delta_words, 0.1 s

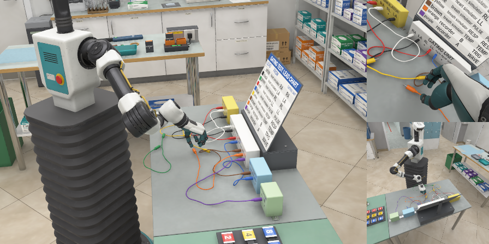R 0 909 1627, -2 100 8, 97 0 25, 22, tips 15 29 124, 24 65 125, 6 65 125, -10 40 66, -21 40 60. Base. Camera 969, -3 44 90, 100 6 0

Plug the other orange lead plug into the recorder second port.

R right 0 tipaway 0 close 1t500500500i499501500m500500500r500500500l500500500 B500500500
